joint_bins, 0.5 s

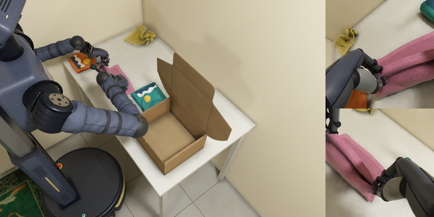R joints 49 16 -89 106 17 -73 86, 411 88 850, -10 20 -98, 97 22 -6, 2, tips 16 33 126, 21 52 126, 3 49 126, -12 47 121, -28 49 110. L joints -8 36 -8 121 25 -70 27, 430 271 854, -4 -9 -100, -100 0 4, 1, tips 17 -36 124, 21 -54 126, 4 -52 125, -13 -47 122, -28 -49 110. Torso joints 766. Base. Camera 79 -804 1933, 34 48 -81, 81 -58 0

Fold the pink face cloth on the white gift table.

130 120 128 107 139 128 122 0 128 128 128 128 128 128 128 128 128 128 128 128 128 128 128 153 121 115 100 131 123 121 0 128 128 128 128 128 128 128 128 128 128 128 128 128 128 128 128 128 128 128
